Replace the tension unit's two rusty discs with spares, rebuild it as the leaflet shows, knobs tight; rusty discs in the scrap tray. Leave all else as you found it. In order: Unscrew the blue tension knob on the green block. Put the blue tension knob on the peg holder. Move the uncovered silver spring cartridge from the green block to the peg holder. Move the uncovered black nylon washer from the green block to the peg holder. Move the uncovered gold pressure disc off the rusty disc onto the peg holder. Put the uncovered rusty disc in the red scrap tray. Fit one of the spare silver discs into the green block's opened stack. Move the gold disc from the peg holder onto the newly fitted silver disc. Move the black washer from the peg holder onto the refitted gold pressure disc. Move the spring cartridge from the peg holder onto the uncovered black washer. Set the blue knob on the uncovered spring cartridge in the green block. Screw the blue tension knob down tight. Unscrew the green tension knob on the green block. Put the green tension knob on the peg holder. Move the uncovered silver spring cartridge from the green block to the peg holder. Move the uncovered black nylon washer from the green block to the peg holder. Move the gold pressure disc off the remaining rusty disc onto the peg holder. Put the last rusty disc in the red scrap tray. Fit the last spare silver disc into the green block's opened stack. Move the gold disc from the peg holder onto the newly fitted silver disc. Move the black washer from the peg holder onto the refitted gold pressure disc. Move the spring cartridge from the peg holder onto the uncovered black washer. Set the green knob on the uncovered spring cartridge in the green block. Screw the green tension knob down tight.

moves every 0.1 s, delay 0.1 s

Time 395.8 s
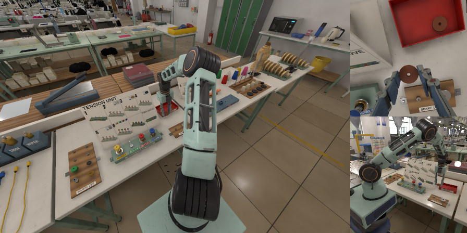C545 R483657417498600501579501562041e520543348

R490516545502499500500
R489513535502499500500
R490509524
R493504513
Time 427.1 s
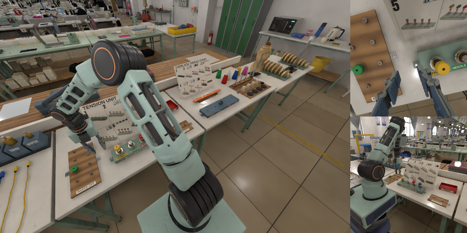C545 R394649334501600500583500556041e468529322

R452515476
R452516476
R454519477
R457522479
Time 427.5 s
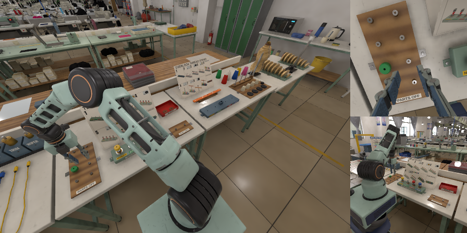C545 R371657322501600500583499556041e448546316

R468524485
R480525491
R490523496e491519500
R497517499
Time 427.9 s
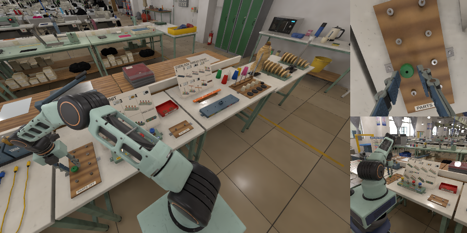C545 R361668317501600500583499556041e439558313

R500509501
hold
hold
hold
hold
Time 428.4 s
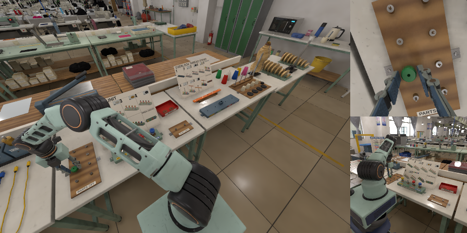C545 R361670317500600500583500556041e438559313

R500500500500500500485
hold
hold
hold
hold
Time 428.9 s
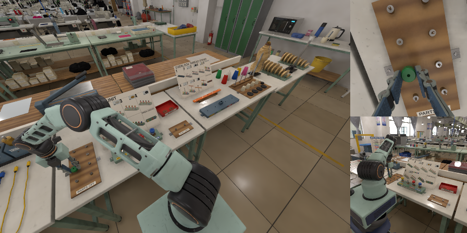C545 R361670317500600500583500556031e439559313

hold
R500498500500499500500
R500488500500489500500
R502477501500477500500
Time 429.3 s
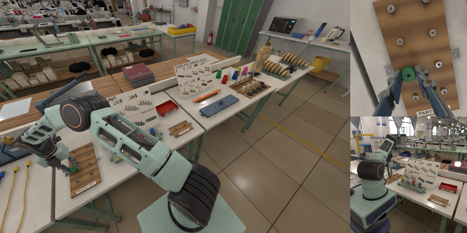C545 R361668317500600500579500562031e439558314

R512469505500464500500
R524466510500453499500
R536471515500449499500e534473525
R545479519500449499500e541475529
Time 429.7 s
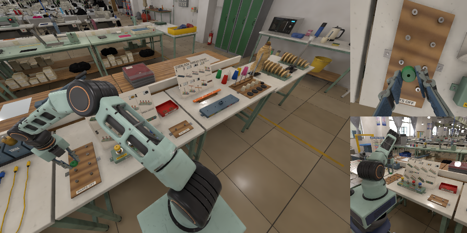C545 R370655321499600500524500597031e450547321

R549485521500449499500e544478528
R551488521500448498500e544482525
R551490522500448498500e545485523
R551491522500448498500e547489522
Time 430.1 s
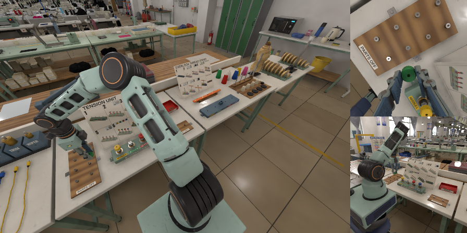C545 R392649331499600500448499585031e470537332

R552491522500447499500e549492521
R551492522500448499500e550494519
R551495522500448498500e550498517
R551500521500448498500e550503516
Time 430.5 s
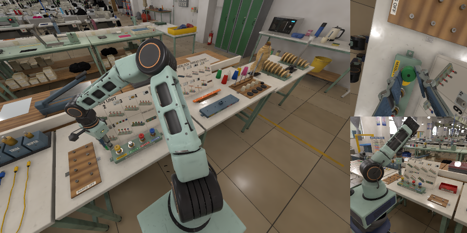C545 R414645340499600501402499522031e493534340

R549508520500448499500e548509516
R544513518500450499500e542513515
R530513513500459499500e529514512
R517509508500471499500
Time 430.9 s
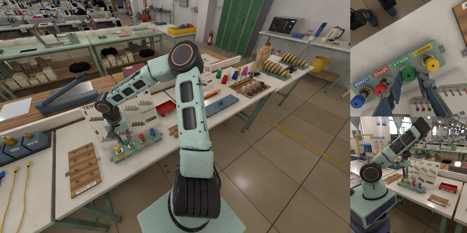C545 R433649348499600500412499452031e511539346

R507505503500484499500
R502502501
hold
hold
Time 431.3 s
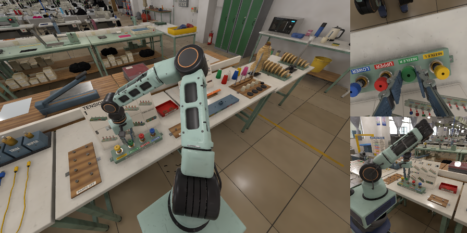C545 R435651349500600500420500440031e513541347

R497500504
R494501508
R492501510
R492501510
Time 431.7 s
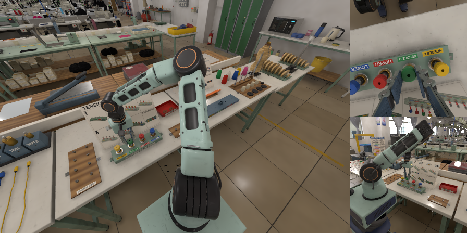C545 R432651352500600500420500440031e512542348

R496504505
R499508502
R500509500
R500507499
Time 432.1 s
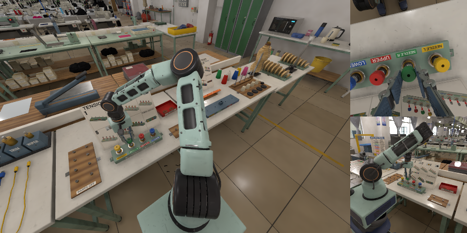C545 R431653353500600500420500440031e510544349

R500505500
hold
hold
R500500500500525500500e496494496
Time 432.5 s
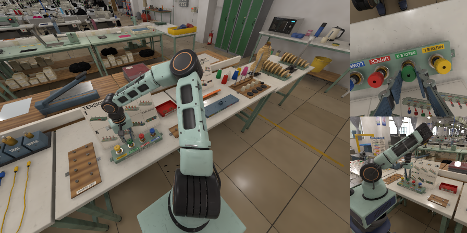C545 R431655353500600500420500440031e510544350

R500500500500550500500
R500500500500557500500e490484489
R500500500500558500500
R500500500500558500500
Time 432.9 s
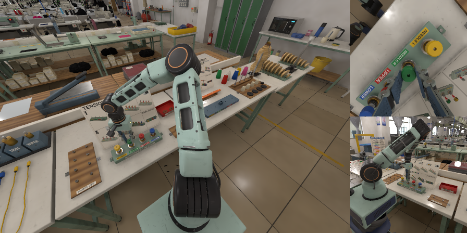C545 R431655353500600500402500517031e505538345

R499500500501559500500e488484486
R499499500501559500500
R499499501500559501500
R499499501500558501500
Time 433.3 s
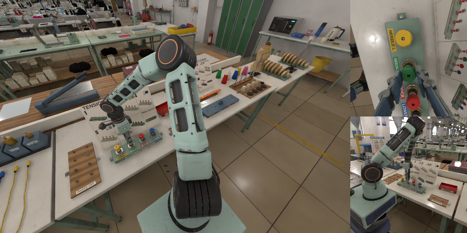C545 R431655353500600500453501588031e500531339

R499499501501558501500
R499499501501558500500e486488485
R499499501500558500500
R499499501501558501500
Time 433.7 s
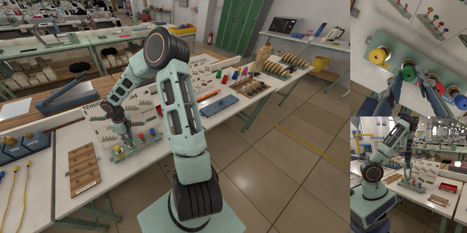C545 R431655353500600499538500592031e493526332

R499499501501559501500
R499499501500559501500
R499499501500559501500e486493487
R499499501500558501500
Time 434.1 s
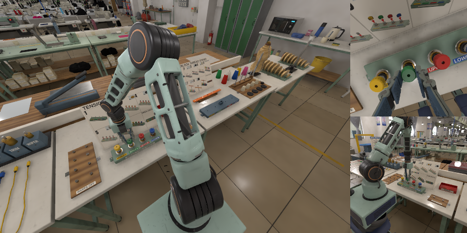C545 R432655353500600500596500528031e487522326

R499499501500559501500
R498499501500558501500
R498499501501558501500e488496486
R498499501501558501500
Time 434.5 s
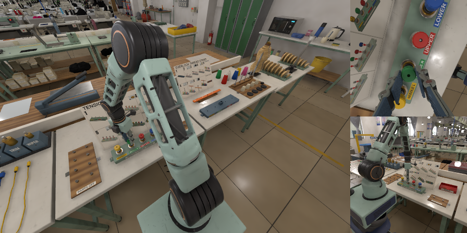C545 R432655353501600500582499443031e481520320

R498499501500559501500
R498499501501559501500
R498499501501554501500
R498499501501535501500
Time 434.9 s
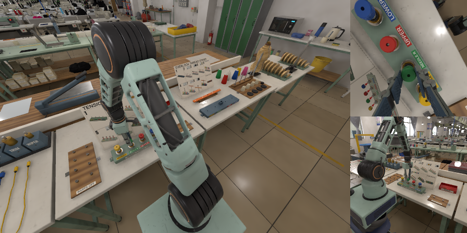C545 R432655353500600500518500402031e476519315

R498499501501508500510
R498499501500477500508
R499499500500452500500e514501512
R501501500501442500500
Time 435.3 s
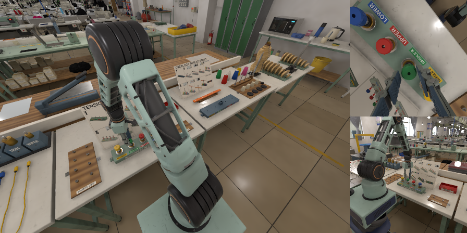C545 R431655353500600500523500403039e475519314

R501501500501442500500
R501500499500441499500
R501500500500441499500e515504516
R500500500500441499500
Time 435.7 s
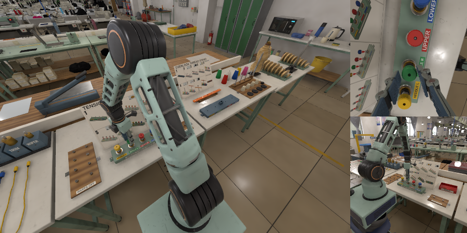C545 R431655353500600500595500469039e483520321

R500501500500442499500
R500501500500441500500
R501500500500442500500e517507517
R501500500500442499500
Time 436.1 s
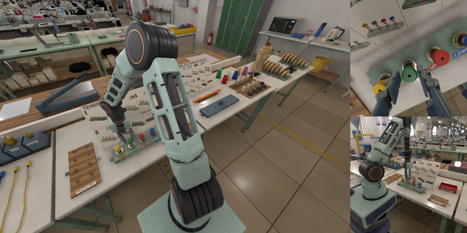C545 R431655353500600500589500545039e487522326

R500500500500442499500
R500501500500441499500
R500501500500442500500e516512517
R500500500500441500500
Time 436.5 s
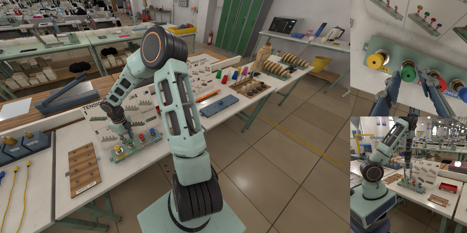C545 R431655353500600500511500599039e495527335

R500500500500441499500
R500500499500442499500
R500501499500442500500e515516516
R501501500500441500500
